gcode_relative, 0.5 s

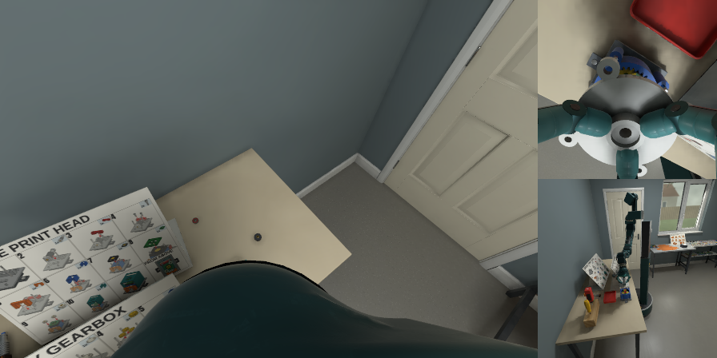R -12 607 152, 1 2 -100, 42 -91 -2, 25, tips 0 -23 136, 18 10 136, -17 10 136. Base. Camera 99 -16 785, 55 -13 -82, -23 -97 0

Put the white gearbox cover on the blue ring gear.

G91 G1 X-3.0 Y-1.3 Z-9.8 A-0.2 B-0.2 C0.0 S10.5
